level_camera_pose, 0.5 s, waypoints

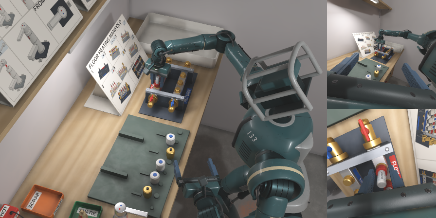R 27 1337 1389, 0 100 1, -92 0 40, 36. L 147 1129 786, -19 7 98, 98 12 18, 110. Base. Camera 2241, 3 74 67, 100 -4 0
R507834597500600501408500540036 L537782447481507598598512518110 B500500500

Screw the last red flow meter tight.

R507834597500600500400500492002
